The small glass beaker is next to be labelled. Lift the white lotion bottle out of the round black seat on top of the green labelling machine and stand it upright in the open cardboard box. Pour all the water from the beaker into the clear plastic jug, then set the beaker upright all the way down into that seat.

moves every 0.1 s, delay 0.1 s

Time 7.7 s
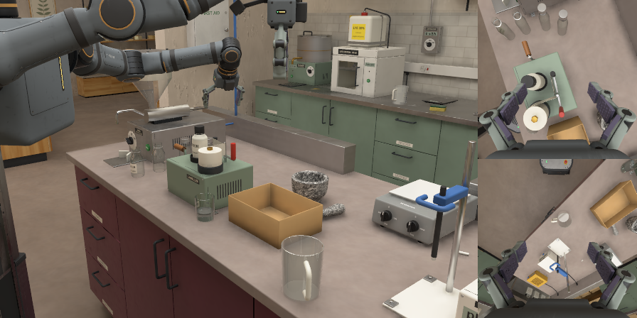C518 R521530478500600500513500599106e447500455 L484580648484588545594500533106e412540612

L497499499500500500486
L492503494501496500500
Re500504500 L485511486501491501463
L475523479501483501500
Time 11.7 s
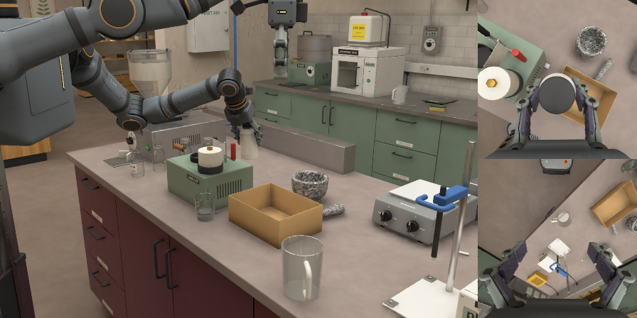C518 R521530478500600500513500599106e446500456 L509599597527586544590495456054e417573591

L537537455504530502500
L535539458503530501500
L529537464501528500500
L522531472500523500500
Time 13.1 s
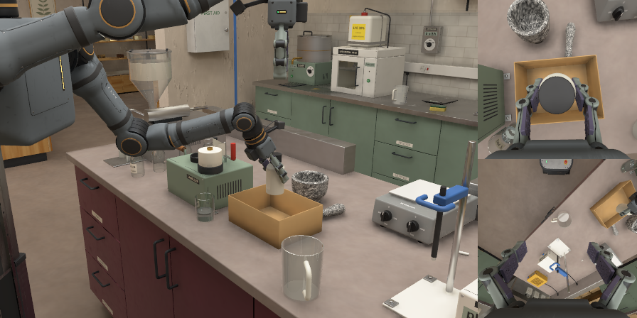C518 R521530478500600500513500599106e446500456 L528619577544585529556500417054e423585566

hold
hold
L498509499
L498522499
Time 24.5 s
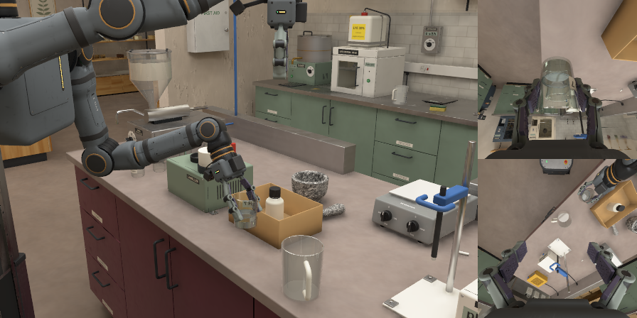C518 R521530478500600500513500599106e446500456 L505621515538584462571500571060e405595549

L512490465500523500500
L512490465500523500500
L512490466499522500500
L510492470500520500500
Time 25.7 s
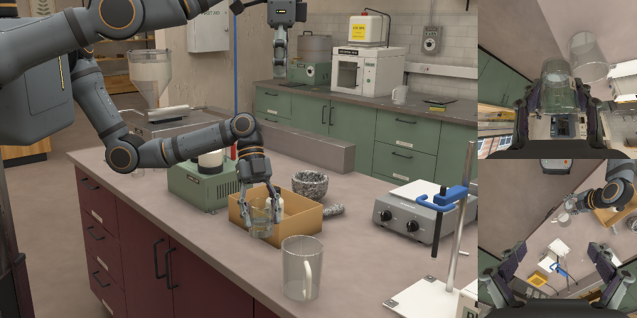C518 R521530478500600500513500599106e446500456 L513617494515584448596500528060e425588534

L500499499
L500499500
hold
hold
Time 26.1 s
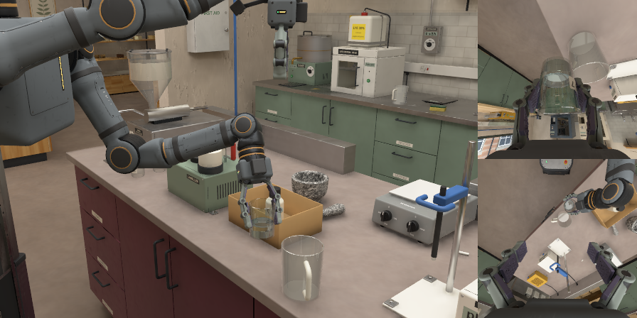C518 R521530478500600500513500599106e446500456 L513617494515584448596500528060e425588534

hold
L499501496502497506500
L501504493503493512500
L503506488505488519500
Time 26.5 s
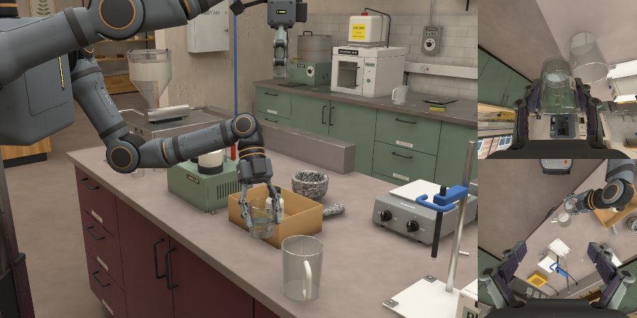C518 R521530478500600500513500599106e446500456 L513617494515584448596501529060e426587534

L504507485506484524500
L505506483505481526500
L506504482504477527500
L506501482501475525500
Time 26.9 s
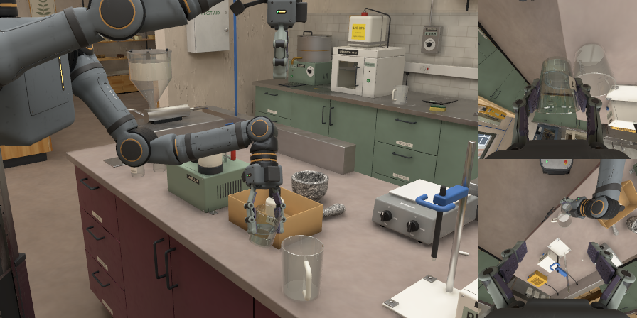C518 R521530478500600500513500599106e446500456 L515620489500589455586523545060e435580529

L507499482499473523500
L507498481497471522500
L508497482496470521500
L509496483494470520500
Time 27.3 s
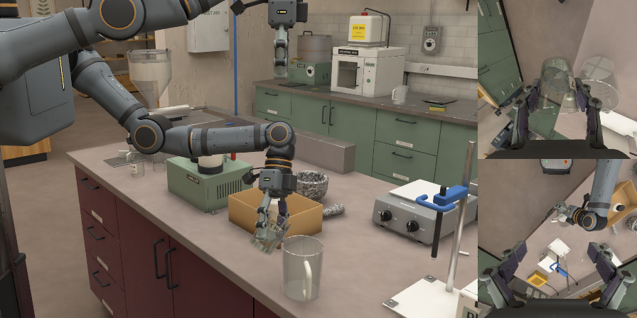C518 R521530478500600500513500599106e446500456 L518621483487587452558545568060e445572527

L510496484492470518500
L511496485490469517500
L511495486489469517500
L511494488487470516500
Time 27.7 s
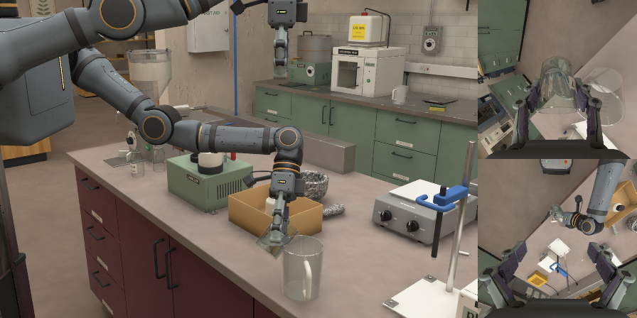C518 R521530478500600500513500599106e446500456 L522620477487579441518561577060e449566528

L512493490486472515500
L511493492484474513500
L511492493483475512500
L511492495482477511500
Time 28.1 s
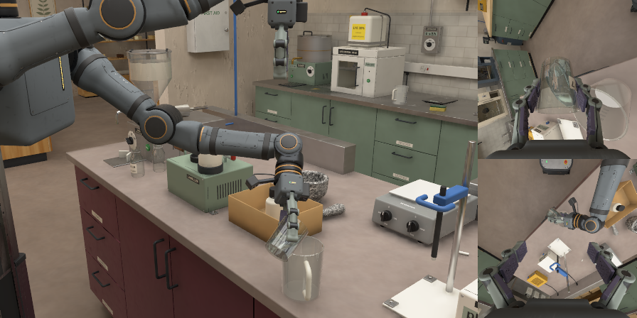C518 R521530478500600500513500599106e446500456 L527619473496567426480572566060e449567530

L511492496482478510500
L511492498481479509500
L510492500481479508500
L510491502480480506500
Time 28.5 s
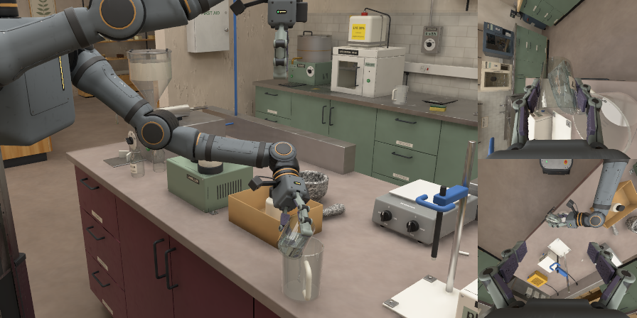C518 R521530478500600500513500599106e446500456 L531617472510550414455580541060e446572533

L509491503479482505500
L508491505478483505500
L507491507478485504500
L505492508480487503500
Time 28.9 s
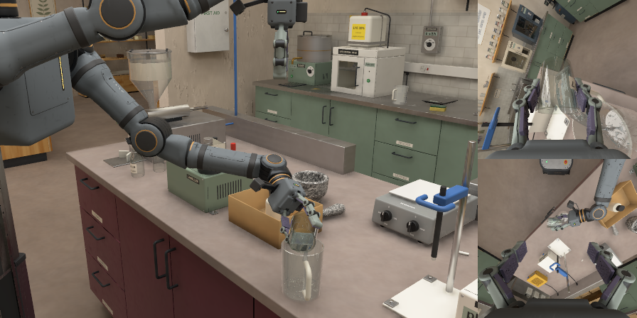C518 R521530478500600500513500599106e446500456 L535614472527529408443582509060e441577535

L503493507483490501500
L501495504489494501500
hold
hold
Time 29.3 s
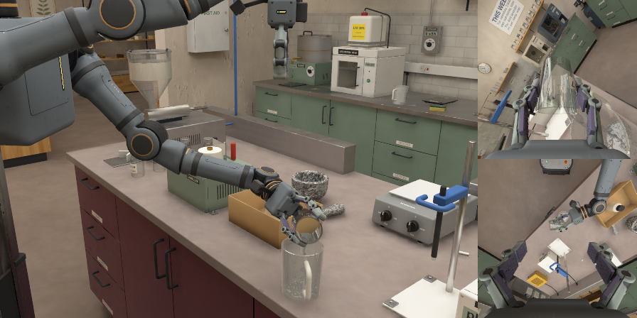C518 R521530478500600500513500599106e446500456 L538612475539510408441579484060e438579537

hold
hold
hold
L497497499
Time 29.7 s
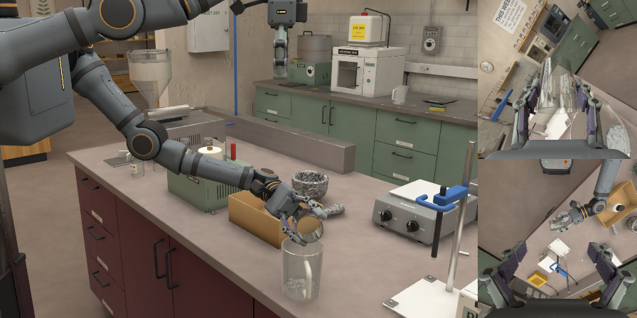C518 R521530478500600500513500599106e446500456 L538612475539509408441579482060e439579537

L496497499
hold
hold
hold
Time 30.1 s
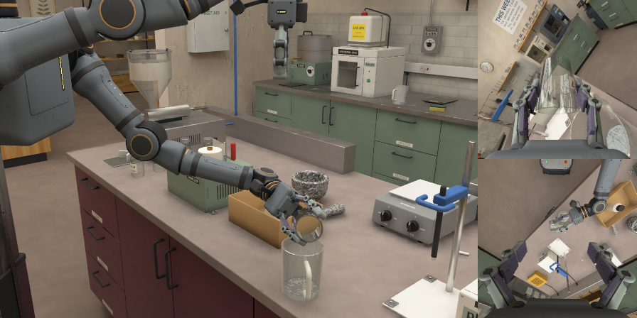C518 R521530478500600500513500599106e446500456 L537612475539509408441579483060e438580537

hold
hold
hold
hold
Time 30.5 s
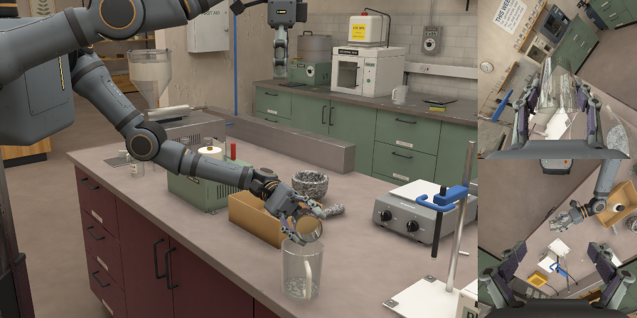C518 R521530478500600500513500599106e446500456 L537612475539509408441579483060e438580537

hold
hold
hold
hold
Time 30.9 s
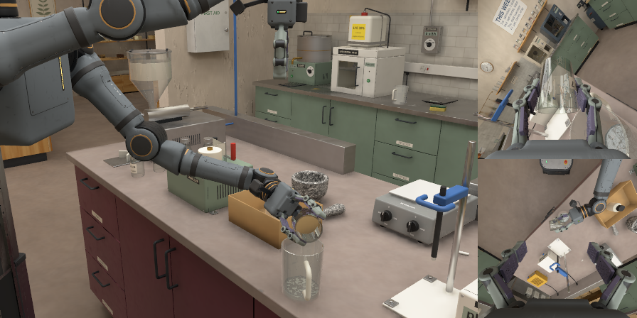C518 R521530478500600500513500599106e446500456 L537612475539509408441579483060e438580537

hold
L496500496507504499500
L493503492516509498500
L489506490526516495500
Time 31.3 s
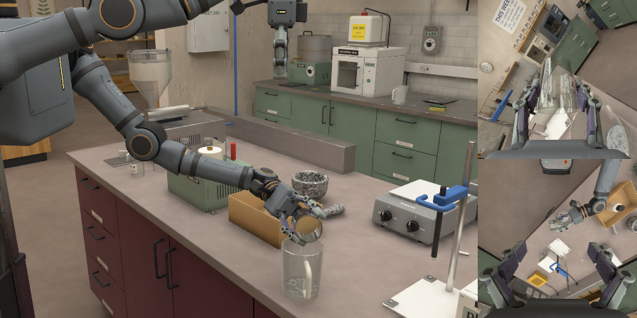C518 R521530478500600500513500599106e446500456 L537612475538510408441579484060e438580537

L485508490531522493500
L482509494533527491500
L480509498532529489500
L479509503530531487500
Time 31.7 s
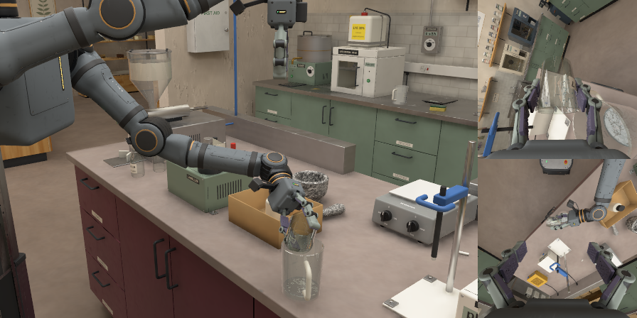C518 R521530478500600500513500599106e446500456 L533615472519539410449582524060e443575534

L478508506527532485500
L478506509524534483500
L478504511522535481500
L480503514518536480500
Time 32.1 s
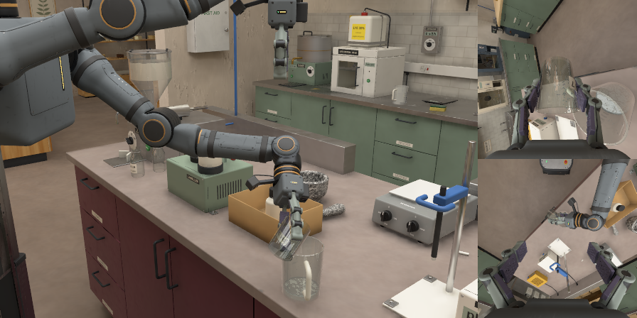C518 R521530478500600500513500599106e446500456 L527619473497566425479573565060e448569530

L481503517516537479500
L482502519512538478500
L483500522510535477500
L483499534509523478500
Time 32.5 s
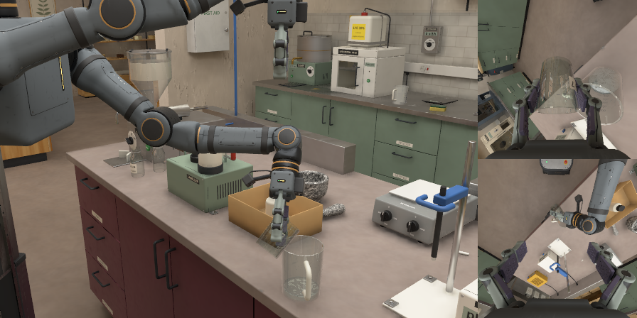C518 R521530478500600500513500599106e446500456 L521620479487582444528557577060e448568527

L482498548508507481500
L482496558507488486500
L482495562505474491500
L482493562504466494500
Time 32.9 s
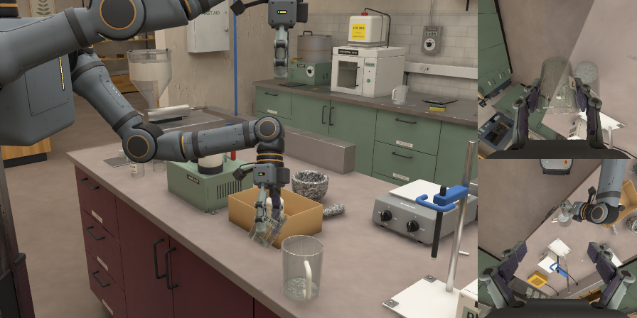C518 R521530478499600500513500599106e446500456 L516620493500589454551539577060e435581532

L482493562504464495500
L483492562504464496500
L484491562505464496500
L484490563505463496500
